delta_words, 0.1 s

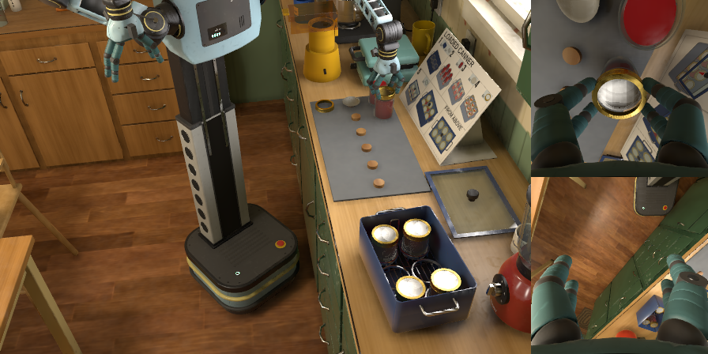R -388 671 1260, 0 100 0, 77 0 64, 112, tips 19 -66 131, 19 66 131, -19 66 131, -19 -66 131. L 339 1057 1671, 0 100 -1, 92 0 40, 53, tips 19 34 130, 19 -35 131, -19 -36 131, -19 36 131. Base. Camera 2081, -5 65 76, 100 8 0

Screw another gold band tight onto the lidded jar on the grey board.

R right 0 L right 1 down 10 near 1 tipaway 0 close 15t499477494i500537488m500537488r500464489 B500500500
